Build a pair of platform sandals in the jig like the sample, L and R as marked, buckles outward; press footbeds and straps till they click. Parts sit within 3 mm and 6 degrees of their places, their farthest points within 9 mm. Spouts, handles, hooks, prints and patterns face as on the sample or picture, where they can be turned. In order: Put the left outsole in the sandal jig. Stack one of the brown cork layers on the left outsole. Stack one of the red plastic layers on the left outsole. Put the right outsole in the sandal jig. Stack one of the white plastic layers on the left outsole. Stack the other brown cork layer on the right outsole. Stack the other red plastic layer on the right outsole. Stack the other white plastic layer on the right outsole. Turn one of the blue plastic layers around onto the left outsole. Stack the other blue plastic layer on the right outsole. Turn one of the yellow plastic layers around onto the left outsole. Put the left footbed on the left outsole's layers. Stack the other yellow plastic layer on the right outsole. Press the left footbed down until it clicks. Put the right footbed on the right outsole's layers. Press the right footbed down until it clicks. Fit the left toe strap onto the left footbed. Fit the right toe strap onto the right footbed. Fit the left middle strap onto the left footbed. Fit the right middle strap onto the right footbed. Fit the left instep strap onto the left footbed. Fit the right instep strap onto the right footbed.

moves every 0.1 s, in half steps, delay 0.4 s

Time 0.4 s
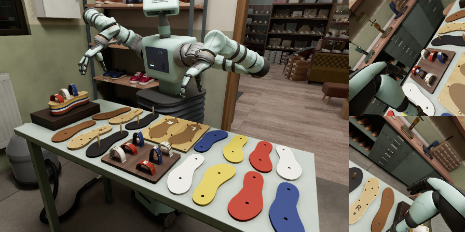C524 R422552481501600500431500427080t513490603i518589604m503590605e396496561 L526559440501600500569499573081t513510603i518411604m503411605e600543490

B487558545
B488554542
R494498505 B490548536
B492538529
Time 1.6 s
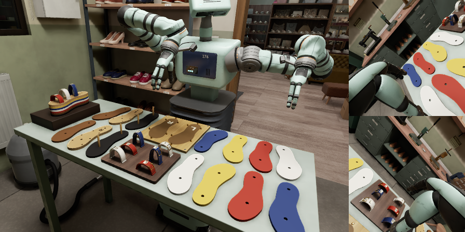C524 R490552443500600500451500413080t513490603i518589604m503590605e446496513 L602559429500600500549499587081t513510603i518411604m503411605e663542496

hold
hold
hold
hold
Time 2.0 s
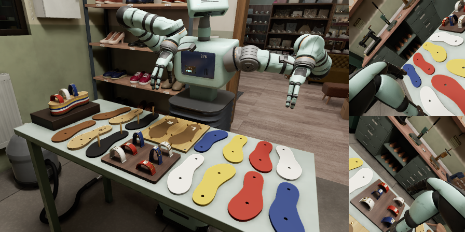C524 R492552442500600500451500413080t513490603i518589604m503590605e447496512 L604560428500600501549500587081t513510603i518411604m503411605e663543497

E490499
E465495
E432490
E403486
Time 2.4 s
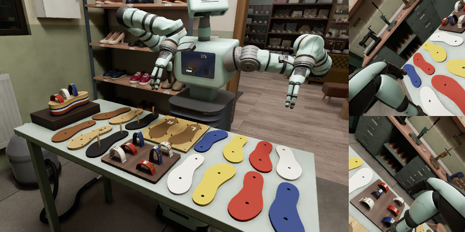C524 R491552442500600500451500413080t513490603i518589604m503590605e447496513 L603559429500600500549500587081t513510603i518411604m503411605e663543496

E387484
E389485
E408487
E441492
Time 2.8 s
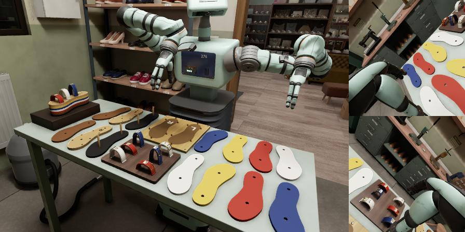C524 R492552442500600500451500413080t513490603i518589604m503590605e447496513 L603560428500600501549500587081t513510603i518411604m503411605e663543496

hold
hold
hold
hold
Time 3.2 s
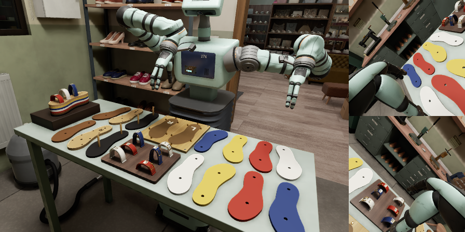C524 R492552442500600500451500413080t513490603i518589604m503590605e447496513 L603560429500600501549500587081t513510603i518411604m503411605e663543496

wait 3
Le495516491
Le489536481
Le488548479
Le486544478
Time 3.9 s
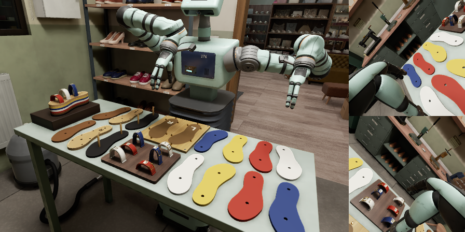C524 R492552442500600500451500413080t513490603i518589604m503590605e447496513 L603560429500600501549500587081t513510603i518411604m503411605e663543496

hold
hold
hold
hold
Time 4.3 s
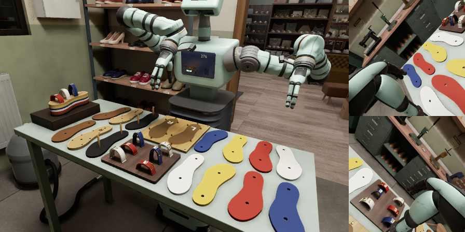C524 R492552442500600500451500413080t513490603i518589604m503590605e447496513 L603560429500600500549500587081t513510603i518411604m503411605e661552493

hold
hold
R502500503501500497500
R507504508502500492500
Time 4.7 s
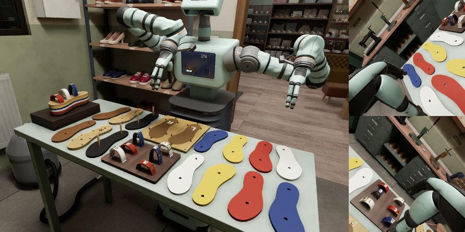C524 R492552442500600500451500413080t513490603i518589604m503590605e447496513 L603560429500600500549500587081t513510603i518411604m503411605e661553492

R515510514506500483500e488514500
R526518522509502472500e488514500
R538520527512504461500e482520501
R547518531515504450500e473532501
R556514538520506438500e466538505
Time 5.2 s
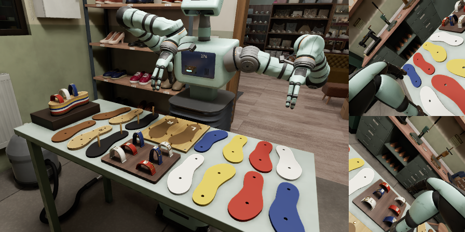C524 R493553443505600502451504413080t513490603i518589604m503590605e446498513 L603560429500600501549500587081t513510603i518411604m503411605e661553492

R561504544524512429500e461546508
R564488544528518420500e461552508
R563466543532522413500e459554514
R556446538537528406500e456558520
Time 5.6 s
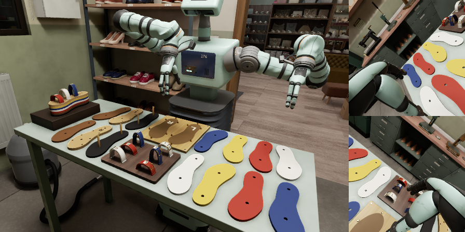C524 R504557449537592512454529416080t513490603i518589604m503590605e440503513 L603560429500600501549500587081t513510603i518411604m503411605e661553492

R542426529544534399500e455562525
R518408515551540395500e455570530
R488398500557546392500e454570540
R455398486563550391500e457572545
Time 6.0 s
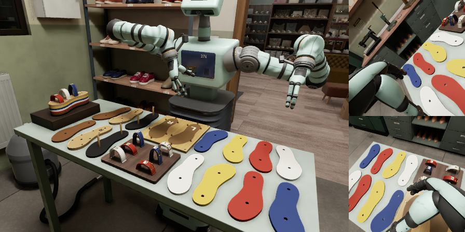C524 R519552458585550518474569433080t513490603i518589604m503590605e431514517 L603560429500600501549500587081t513510603i518411604m503411605e661552492

R423410472570550392500e459574550
R394430463576552391500e463572557
R371460458582552392500e468568562
R355496462584552396500
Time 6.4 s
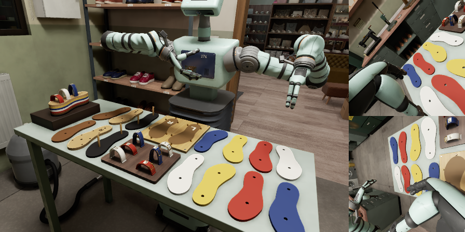C524 R519526458591462484532590472080t513490603i518589604m503590605e421528525 L603560428500600501549500587081t513510603i518411604m503411605e661553492

R349534472586550401500
R355566487588548404500e480550571
R369592507587546410500e486550572
R390610530586542417500e488538573
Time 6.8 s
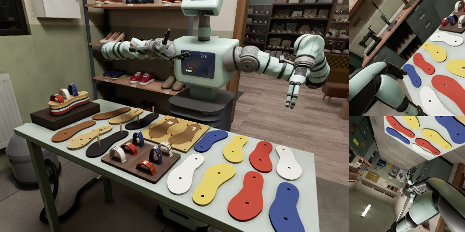C524 R495516448537438431582557493080t513490603i518589604m503590605e414541539 L603560429500600501549500587081t513510603i518411604m503411605e661553492

R411618550585540422500e493526568
R435622569583538431500e494522567
R457616582579534440500e497518564
R474604593574528447500e500508557
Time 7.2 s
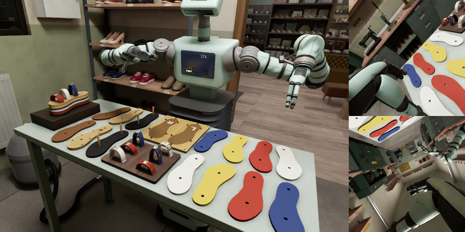C524 R460538447474503403596494474080t513490603i518589604m503590605e410550555 L603560429500600501549500587081t513510603i518411604m503411605e661553492

R489590598570524454500e500502553
R499574597565522461500e500500546
R506560593559518467500e503498537
R511546585551514472500e503496533
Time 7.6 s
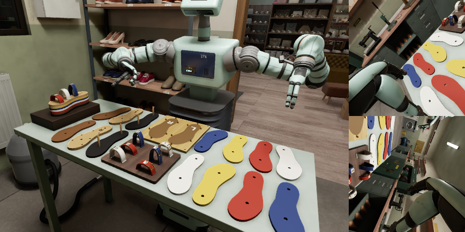C524 R450563462469562428580476445080t513490603i518589604m503590605e410554570 L603560429500600501549500587081t513510603i518411604m503411605e661553492

R513534575543510478500e503498526
R513524564537508484500e502496520
R510514550527506487500e502494515
R505508534518504492500e500496512
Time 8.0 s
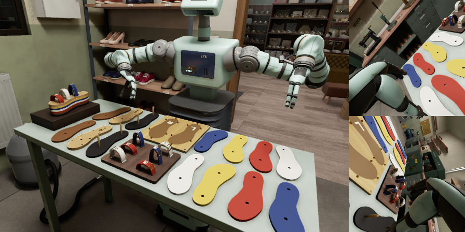C524 R451581486485595473563488423080t513490603i518589604m503590605e410553579 L603560429500600501549500587081t513510603i518411604m503411605e661553492

R504502519510502497500e499500503
hold
hold
hold
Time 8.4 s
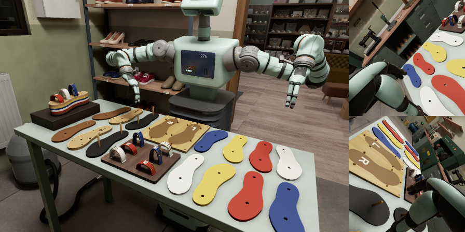C524 R453585497494600492559497419080t513490603i518589604m503590605e410552583 L603560429500600501549500587081t513510603i518411604m503411605e661553492

hold
hold
hold
R500496504
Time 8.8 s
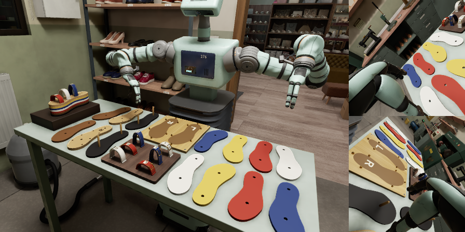C524 R454586498495600495558499419080t513490603i518589604m503590605e410552583 L603560429500600500549500587081t513510603i518411604m503411605e661553492

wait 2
R509498504500488500500t500501500i500499500m500499500 L492496498t500499500i500501500m500501500
R520498507502478499500 L483498494t500496501i500503501m500502500
R525500509502472499500t500514503i500491502m500494500 L477498492t500478504i499514504m500508501
R527502508501468497500t500503501i500497501m500496500 L475496491500502500500t500498501i500502501m500503500e491490475
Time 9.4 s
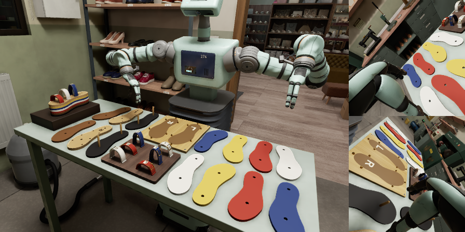C524 R454585499495600495560499420080t513490603i518589604m503590605e410552584 L602560429500600501549500587081t513510603i518411604m503411605e661553492

R530510508501466497500 L469496490498508501500
R528520509500468500500 L465498487498516501500
R523528508500474500500i500501500 L463498487498526501500
R516530505502482499500 L459498484497534499500
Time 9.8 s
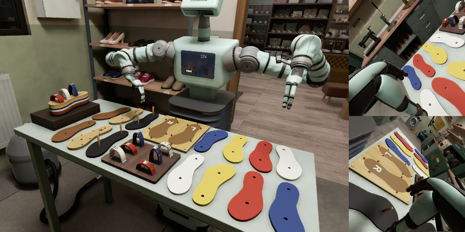C524 R459586500496600495574499433074t513497605i518583606m503585605e410554580 L598559426500600501549499587068t513499606i517420607m503416606e659550488

R510528506502488499500 L459500484497536499500t500501500
R505526504 L460500486498536501500
R502520503500498500500 L460502486498536501500
R502514503 L462502485498536501500
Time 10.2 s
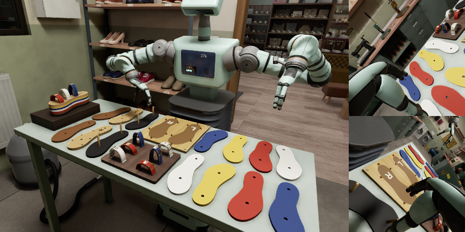C524 R464592501498600495586499449079t513494605i518586605m503585605e412560577 L589560423501600500565500576079t513506605i518415606m503414605e657548481

R501510502 L462506485497536502500
R501508502 L462510485497536502500e475508464
R501506502 L462512485498536501500e471512461
R499506503 L463514487497536499500e466516460
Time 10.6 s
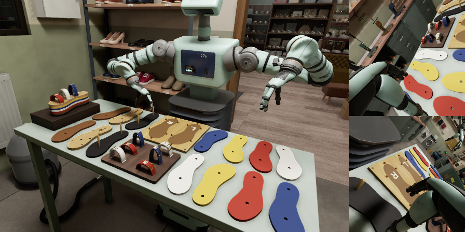C524 R465597501498600496587500452079t513494604i518585606m503585605e413563577 L580561419500600499583500555080t513507604i518415605m503414605e653545473

L465518487497536499500
L466522489498536501500
L469526490497536502500
L474528490497536502500
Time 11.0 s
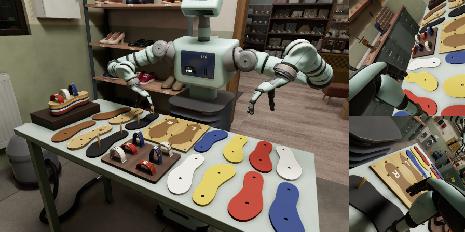C524 R465600501498600496587500451079t513494604i518585606m503585605e413565577 L571565414500600497596501526080t513507604i518415605m503414605e646547465

L476532490497536499500
L478534494497534499500
L481534495497534499500
L484536495497536499500
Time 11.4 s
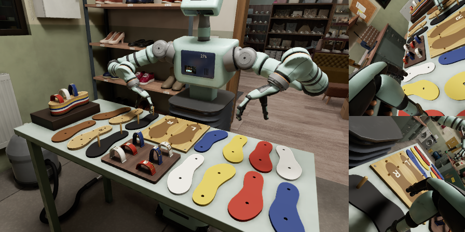C524 R465600501498600496587500451079t513494604i518585606m503585605e413565577 L565571412498600496600502502080t513507604i518415605m503414605e638553458

L487538498498536501500
R501498502 L490538499498534501500
L493536499497526499500
L496532500497518499500
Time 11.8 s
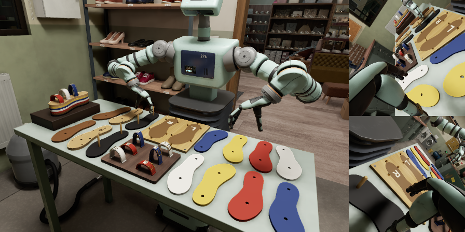C524 R465600501498600496587500451079t513494604i518585606m503585605e413565577 L560579410497600495597501474080t513507604i518415605m503414605e630559453

L498528501499512498500
L498524501500508500500
L500518500e489518501
L501512502e492516502
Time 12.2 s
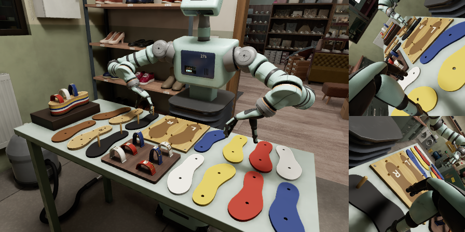C524 R465600501498600496587500451079t513494604i518585606m503585605e413565577 L558588409496600494589501454080t513507604i518415605m503414605e625563452

L499508503
L499506503
L501506502
L501506502
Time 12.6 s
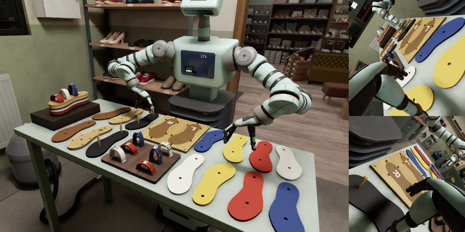C524 R465600501498600496587500451079t513494604i518585606m503585605e413565577 L558593409496600495587501451080t513507604i518415605m503414605e623567452

hold
hold
hold
hold
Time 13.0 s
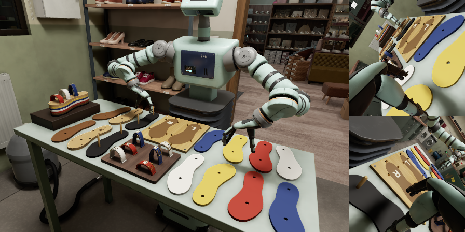C524 R465600501498600496587500451079t513494604i518585606m503585605e413565577 L558595409496600495587501451080t513507604i518415605m503414605e623568452

hold
L502494503
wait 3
R501520502
R500542500
